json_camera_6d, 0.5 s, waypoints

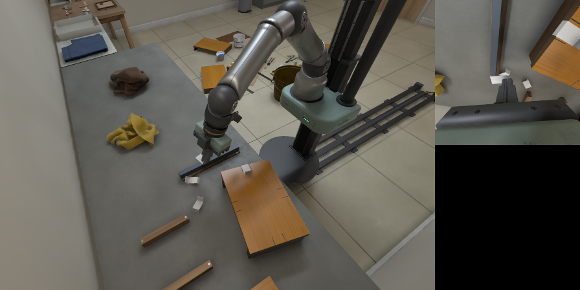R -38 45 706, -23 71 66, 70 59 -40, 0. Base. Camera 1496, -4 -65 -76
{"arm": {"position": [-0.038, 0.045, 0.706], "rotation": [0.677, -0.372, 0.635, 0.700, 0.593, -0.398], "gripper": 0.000}, "base": [0.000, 0.000, 0.000]}

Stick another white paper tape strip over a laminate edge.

{"arm": {"position": [0.017, 0.090, 0.656], "rotation": [0.180, -0.548, 0.817, 0.982, 0.147, -0.117], "gripper": 0.000}, "base": [0.000, 0.000, 0.000]}
